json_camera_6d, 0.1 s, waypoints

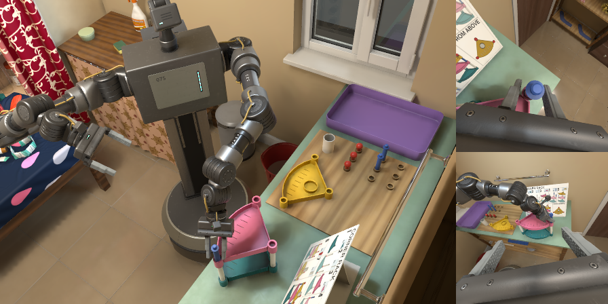R -331 15 1255, 87 45 20, -23 74 -62, 110. L -39 334 1340, -1 98 21, -98 -4 17, 40. Base. Camera 1444, -10 -66 -75
{"right": {"position": [-0.331, 0.015, 1.255], "rotation": [0.430, -0.496, -0.754, -0.235, 0.745, -0.624], "gripper": 0.110}, "left": {"position": [-0.039, 0.334, 1.340], "rotation": [-0.173, 0.203, -0.964, -0.985, -0.043, 0.168], "gripper": 0.040}, "base": [0.000, 0.000, 0.000]}

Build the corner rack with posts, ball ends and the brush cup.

{"right": {"position": [-0.330, 0.015, 1.255], "rotation": [0.431, -0.496, -0.754, -0.235, 0.745, -0.624], "gripper": 0.110}, "left": {"position": [-0.039, 0.335, 1.340], "rotation": [-0.164, 0.201, -0.966, -0.986, -0.034, 0.161], "gripper": 0.040}, "base": [0.000, 0.000, 0.000]}
